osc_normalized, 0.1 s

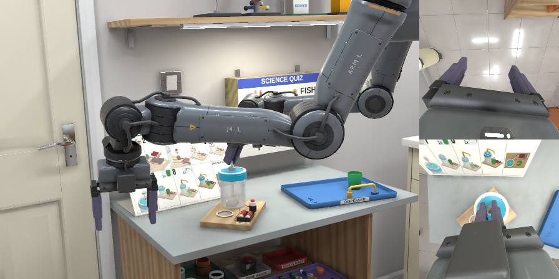R 580 -322 177, 44 -20 -87, -42 -91 0, 13. L 526 394 228, 11 -12 -99, -78 -63 -1, 94. Base. Camera -10 1195 570, 39 -90 -20, -92 -39 -4

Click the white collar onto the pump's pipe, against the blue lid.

[0.001, 0.001, -0.010, 0.000, 0.000, 0.000, 0.72, 0.000, 0.000, 0.000, 0.000, 0.000, 0.000, -1.00, 0.000, 0.000, 0.000]
